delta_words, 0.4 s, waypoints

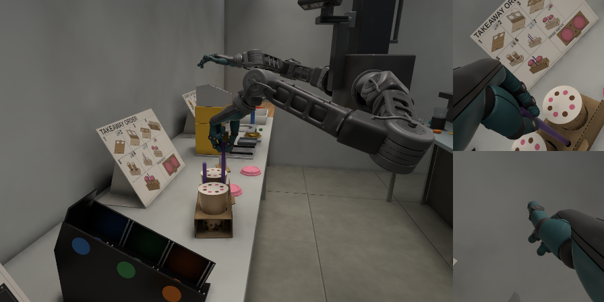R -83 71 1446, -71 71 3, -70 -71 3, 0, tips 54 105 72, 21 103 125, 0 88 123, -14 103 122. L -5 257 860, -3 100 0, 90 3 -44, 2, tips 14 -38 124, 23 -53 125, 7 -58 125, -10 -43 56. Camera 1246, 0 30 96, 100 0 0

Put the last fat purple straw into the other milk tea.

R right 0t501500501i500501500m500500500r501500500 L down 13 near 1 tipaway 0 close 2t499492498i500501500m499508496r500500500
